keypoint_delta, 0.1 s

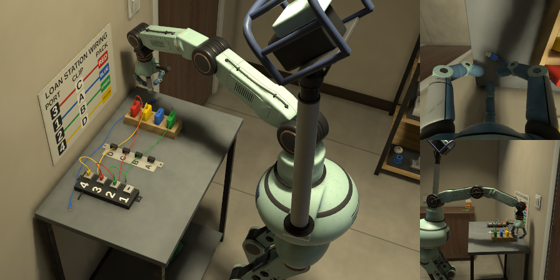R -159 1365 1656, 12 99 8, -79 14 -60, 26, tips 0 -21 133, 18 11 132, -18 11 132. Base. Camera 1435, 4 70 71, 100 -5 0

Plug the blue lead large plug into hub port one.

R500526501501499506496501498t500500500i499499500m500500500
